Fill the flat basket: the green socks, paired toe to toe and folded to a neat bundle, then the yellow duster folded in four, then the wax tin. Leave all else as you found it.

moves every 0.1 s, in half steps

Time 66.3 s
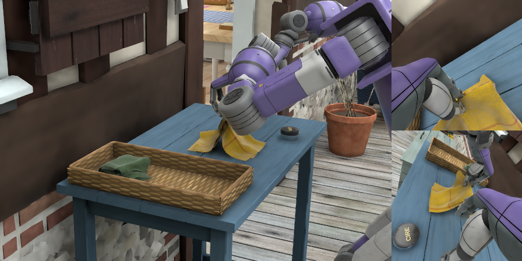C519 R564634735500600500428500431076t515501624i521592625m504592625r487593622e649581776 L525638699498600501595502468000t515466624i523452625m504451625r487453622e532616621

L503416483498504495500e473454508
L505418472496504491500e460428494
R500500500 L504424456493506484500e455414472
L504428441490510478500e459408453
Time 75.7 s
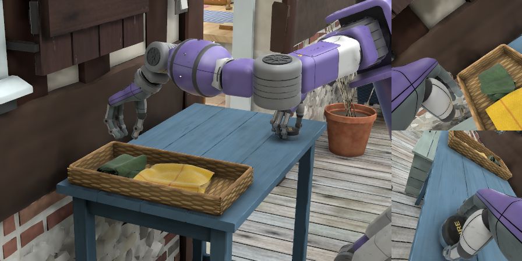C519 R577665723500600500428500431053t515511625i521580625m504578626r487576622e653588774 L464629614500600500591500458016t515468624i521438625m504437625r488437622e543581555

Rt501511499i500492499m500498499
Rt501521497i500488499m500496499
Rt501522496i499488498m500494499
Rt501522496i499486498m500492499r500498500
Ri499485497m500491498r500497500
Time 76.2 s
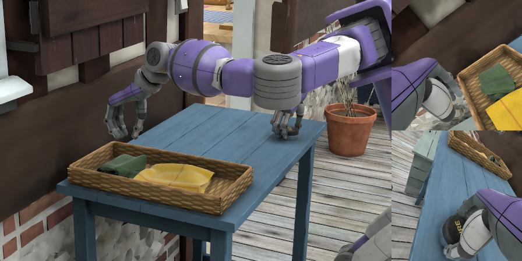C519 R577665723500600500428500431049t515515624i521578625m504578625r487574622e653588774 L464629614500600500591500458016t515468624i521438625m504437625r488437622e543581555

hold
hold
R495486498
R487470495
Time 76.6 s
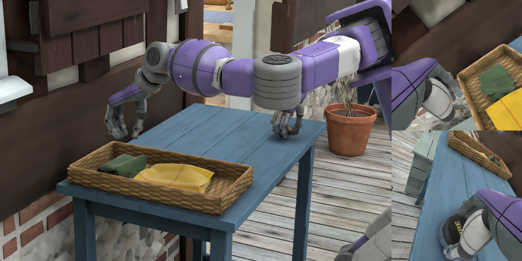C519 R577664723500600500428500431049t515514624i521578625m503578625r487571622e653588774 L464629614500600500591500458016t515468624i521438625m504437625r488437622e543581555

R477450488e483488506
R468438477500498500500e472494506
R460444461500496500500
R458458440500496500500
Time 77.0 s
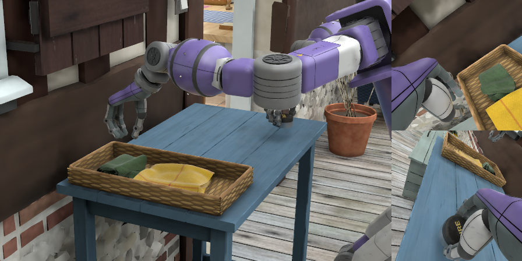C519 R570652718500600500429500430049t515514624i521578625m503578625r487571622e647588775 L464629614500600500591500458016t515468624i521438625m504437625r488437622e543581555

R455476424500494500500
R453490411500492500500
R453496407500492500500
R454496409500492500500e394542469
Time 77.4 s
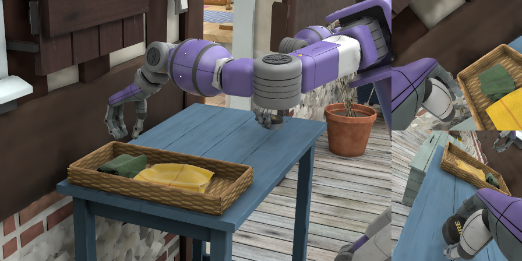C519 R560649700501600500433501426049t515514624i521578625m503578625r487571622e626599772 L464629614500600500591500458016t515468624i521438625m504437625r488437622e543581555

R456494408498492501500e395534462
R453494405499492503500e396534450
R454496409501492502500e402530443
R455494406500492500500e406522437
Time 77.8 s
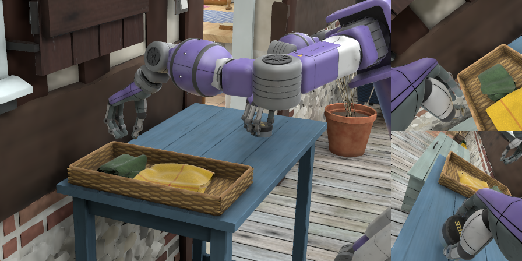C519 R550648679500600501437501422049t515514624i521578625m503578625r487571622e603606762 L464629614500600500591500458016t515468624i521438625m504437625r488437622e543581555

R456494408498492501500e414518431
R455494411498492501500e421512428
R455496411500494500500e426508424
R453496407501494502500e430504418
